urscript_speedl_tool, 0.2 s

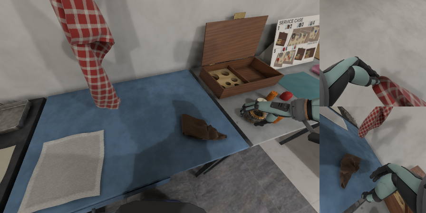R 330 376 249, -13 98 12, -71 -17 68, 40, tips 13 13 104, 18 65 105, 4 65 105. L -222 -103 376, 14 76 63, -16 65 -75, 0, tips 13 -32 106, 18 -42 106, 3 -42 106. Base. Head 2 38. Camera 1285, -1 77 64, 100 1 0

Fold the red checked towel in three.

speedl(in_tool([0.000, 0.000, 0.000, 0.00, 0.00, 0.00]), a=5) # right
rq_move(130) # right
set_thumb([0.000, 0.000, 0.000]) # right
set_index([0.000, 0.000, 0.000]) # right
set_middle([0.000, 0.000, 0.000]) # right
speedl(in_tool([0.000, 0.000, 0.000, 0.00, 0.00, 0.00]), a=5) # left
rq_move(255) # left
set_thumb([0.000, 0.000, 0.000]) # left
set_index([0.000, 0.000, 0.000]) # left
set_middle([0.000, 0.000, 0.000]) # left
set_base([0.000, 0.000, 0.00])
set_head([0.00, 0.00])
